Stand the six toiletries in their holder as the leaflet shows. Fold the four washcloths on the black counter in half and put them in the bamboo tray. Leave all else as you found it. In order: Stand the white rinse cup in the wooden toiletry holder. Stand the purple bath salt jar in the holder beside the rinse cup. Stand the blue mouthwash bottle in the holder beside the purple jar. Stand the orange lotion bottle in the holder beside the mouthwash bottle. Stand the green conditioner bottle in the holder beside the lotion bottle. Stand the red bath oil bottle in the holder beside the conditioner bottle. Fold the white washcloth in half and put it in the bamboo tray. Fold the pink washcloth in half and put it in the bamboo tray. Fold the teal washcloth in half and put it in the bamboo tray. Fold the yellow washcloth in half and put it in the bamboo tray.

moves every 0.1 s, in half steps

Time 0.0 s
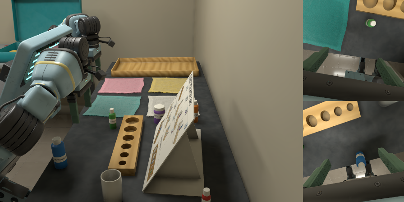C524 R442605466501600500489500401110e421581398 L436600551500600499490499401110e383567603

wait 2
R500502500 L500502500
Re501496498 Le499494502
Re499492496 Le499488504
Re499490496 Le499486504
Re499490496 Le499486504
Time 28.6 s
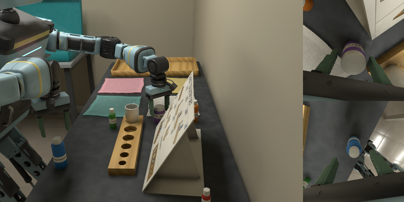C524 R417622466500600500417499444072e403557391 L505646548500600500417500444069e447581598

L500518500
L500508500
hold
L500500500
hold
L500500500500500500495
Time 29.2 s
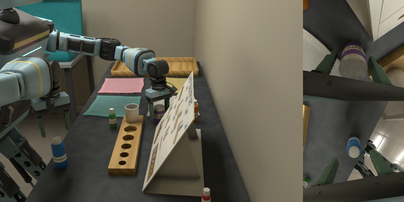C524 R417622466500600500417499444072e403557391 L505648548500600500417500444069e447582598

hold
L500500500500500500495
hold
L500500500500500500495
hold
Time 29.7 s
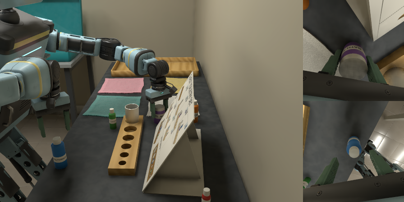C524 R417622466500600500417499444072e403557391 L505648548500600500417500444054e447582598

L500500500500500500495
hold
L500500500500500500495
hold
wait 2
L500488500
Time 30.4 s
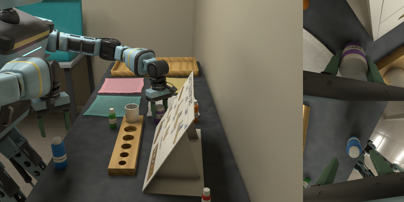C524 R417622466500600500417499444072e403557391 L505648548500600500417500444049e447582598

L500474500
L500454500e504472509
L498438499e506464510
L500426500e504462509
L499424498
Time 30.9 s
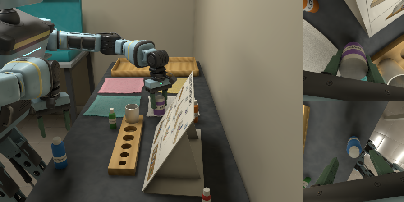C524 R417622466500600500417499444072e403557391 L505635548500600500417500444049e448575600

L489436487
L478450473
L468466458
L459476445
L456480440
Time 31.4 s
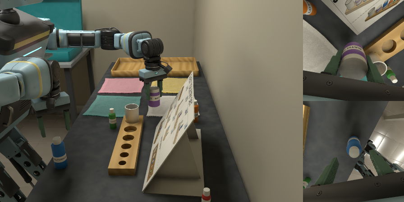C524 R417622466500600500417499444072e403557391 L498623540500600500417500444049e448570599

L454480442e503488480
L450490447e502492484
L447502452e501502488
L441516457499500502500e501512490
L440522461e500514492
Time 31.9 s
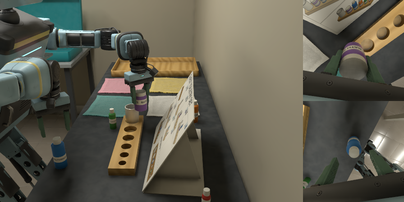C524 R417622466500600500417499444072e403557391 L484622525501600500417500444049e449570594

L445528466
L452534470
L472546482
L488556492
L496548499
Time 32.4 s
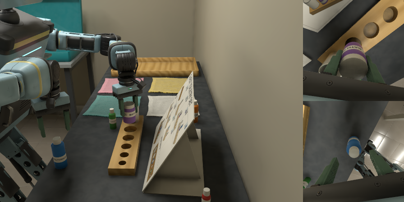C524 R417622466500600500417499444072e403557391 L474633519500600500417500444049e449577592

L500532500
L502514501
hold
hold
hold
L502502499
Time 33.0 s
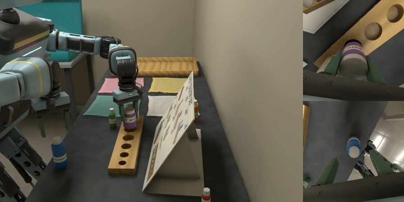C524 R417622466500600500417499444072e403557391 L474637519500600500417500444049e448579592

L504506499
L502510499
L500510500
L500510500
L500508500
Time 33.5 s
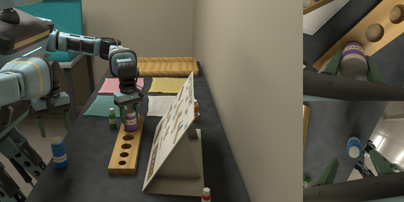C524 R417622466500600500417499444072e403557391 L475640519500600500417500444049e448580592

L500508500
L500510500
L500510500
L500510500
L500510500
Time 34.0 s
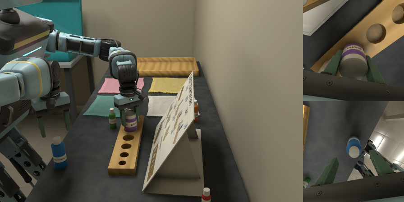C524 R417622466500600500417499444072e403557391 L475643519500600500417500444049e448582591

L500510500
L500508500
L498508499
L498510499
L500510500
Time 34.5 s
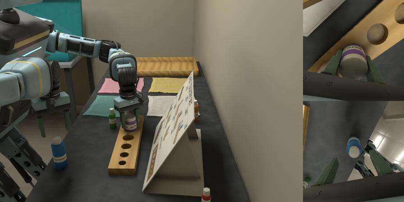C524 R417622466500600500417499444072e403557391 L475646519500600500417500444049e447583591

L502508501
L500508500
L500500500
hold
hold
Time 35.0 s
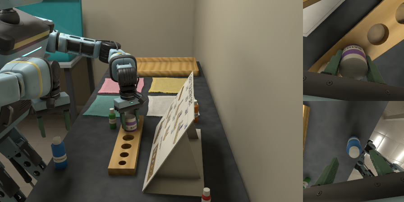C524 R417622466500600500417499444072e403557391 L475646519500600500417500444049e447584591

hold
hold
hold
L500500500500500500514
hold
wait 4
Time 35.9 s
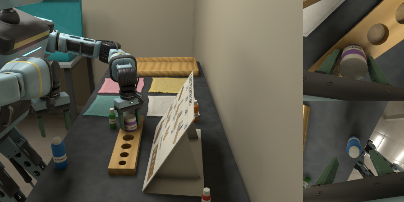C524 R417622466500600500417499444072e403557391 L475646519500600500417500444063e447584591

R500502500 L500488500
R500506500 L500472500
R498512499 L502450501
R499518498500500500497 L500432500
R501520498 L499424502
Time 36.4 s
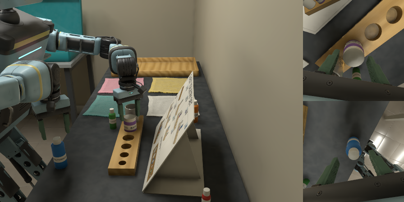C524 R416625465499600500417499444069e403559391 L475634519501600500417500444063e448579592

R500520500 L502424509500502500500
R498520499 L510442530500508500500
R498520499 L517464552499514502500e497474543
R500520500 L521478568500520500500
R500520500501500498497 L523486577500522500500
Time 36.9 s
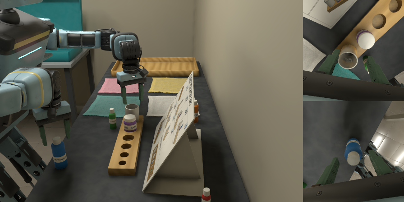C524 R416630465500600500417500444069e403562391 L479622531500600499411500455063e448572601

R500520500 L524488579500524500500
R500520500 L524490579500524500500
R500520500 L524488579502524501500
R500520500500500500497 L526488580502522501500
R500522500 L525488582501522498500e477488552
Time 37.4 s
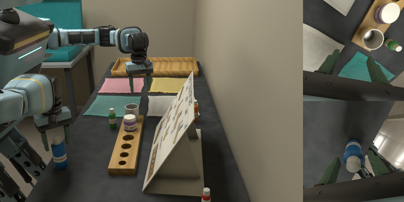C524 R416636465500600500417500444063e403566391 L486619553500600499403499475063e443570616

R500522500 L523490581501524498500e476486549
R500520500 L524490579500524500500e478488542
R500520500 L526488580500522500500
R500520500 L524488577502522501500
R500518500500500500497 L522490570502522501500
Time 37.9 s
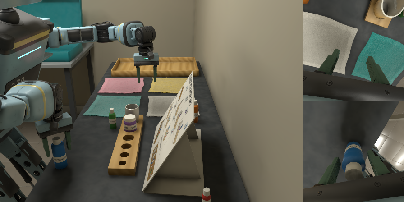C524 R416642465500600500417500444063e404569392 L492616574499600500400499497063e437568627

R501514498 L517492552501516498500
R501508498 L511496534501510498500
L504498516
hold
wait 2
R499500502
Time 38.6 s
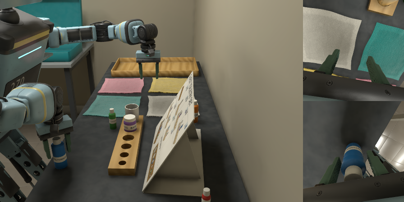C524 R416643465500600500417500444060e403570392 L494615581500600500400500504063e435567631

hold
hold
hold
R500500500500500500496
hold
R500500500500500500496
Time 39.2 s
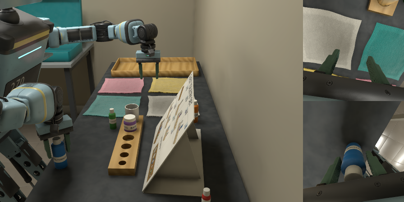C524 R416643465500600500417500444055e404570392 L494615581500600500400500504063e435567631

R500500500500500500496
hold
R500500500500502500496
hold
R500500500500500500496
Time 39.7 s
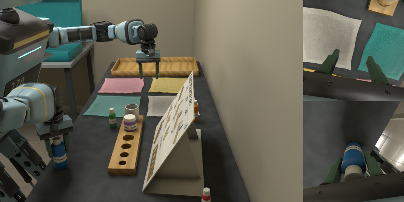C524 R416643465500600500417500445044e404570392 L494615581500600500400500504063e435567631

hold
R500500500500500500496
hold
R500500500500500500496
hold
R500500500500500500506
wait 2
R500490500
R502478499
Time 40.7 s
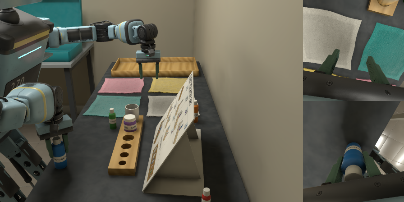C524 R416642465500600500417500445042e404570392 L494615581500600500400500504063e435567631

R504458501e501470498
R510446503e504462501
R528452512
R544468522
R559482528
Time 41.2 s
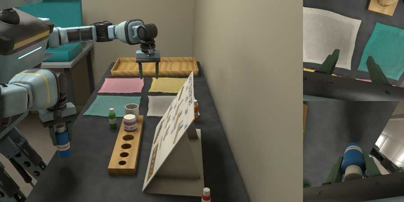C524 R422631468500600500417500444042e407563394 L494615581500600500400500504063e435567631

R564490530
R566490531
R564490530
R564490532e535490541
R564490532e533490540
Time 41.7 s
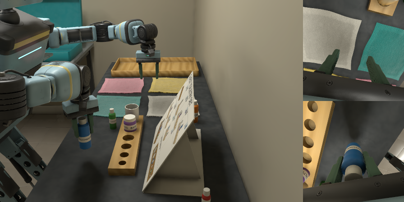C524 R440629476500600500417500444042e417561404 L494615581500600500400500504063e435567631

R566490533e532494542
R566492533e532498544
R563494536e530498543
R557498541e530502550
R556500546e530504556
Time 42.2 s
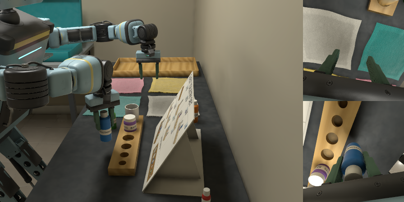C524 R457627485500600500417500444042e425561416 L494615581500600500400500504063e435567631

R555502548e530506558
R553504548e527506559
R552504545e523506558
R547508542
R535520532
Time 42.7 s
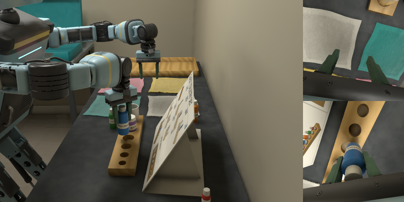C524 R471629498500600500417499445042e433563433 L494615581500600500400500504063e435567631

R522522518
R509520507
hold
R500502500
hold
